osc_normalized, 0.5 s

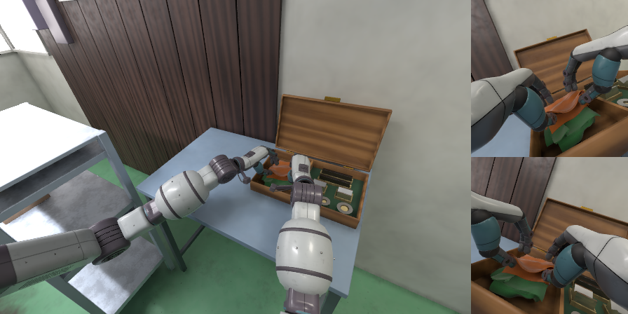R 970 -112 933, 52 34 -78, 81 9 58, 27, tips 22 35 153, 30 83 155, 6 81 154. L 964 -23 927, 51 -35 -79, -81 10 -57, 27, tips 21 -34 153, 30 -82 154, 6 -81 154. Base. Camera 289 -304 1554, 65 45 -61, 52 -85 -8

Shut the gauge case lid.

[-0.034, -0.001, 0.025, 0.000, 0.000, 0.000, 0.57, 0.001, 0.011, -0.003, 0.001, -0.007, 0.001, 0.002, -0.007, 0.003, -0.033, -0.001, 0.025, 0.000, 0.000, 0.000, 0.55, 0.001, -0.013, 0.004, 0.003, 0.010, 0.003, 0.000, 0.000, 0.000, 0.000, 0.000, 0.000]
